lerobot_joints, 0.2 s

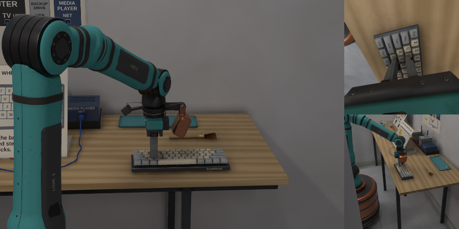R joints -17 0 117 0 63 59, 591 160 803, 0 0 -100, 67 74 0, 21. Base. Camera -563 -982 1486, 69 64 -33, 68 -73 1
{"j1.pos": -16.8, "j2.pos": -0.4, "j3.pos": 117.0, "j4.pos": -0.1, "j5.pos": 63.2, "j6.pos": 58.7, "grip.pos": 19, "forward.pos": 0.0, "left.pos": 0.0, "turn_left.pos": 0.0}

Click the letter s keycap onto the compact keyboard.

{"j1.pos": -16.8, "j2.pos": -0.5, "j3.pos": 116.9, "j4.pos": -0.1, "j5.pos": 63.4, "j6.pos": 58.8, "grip.pos": 29, "forward.pos": 0.0, "left.pos": 0.1, "turn_left.pos": 0.0}
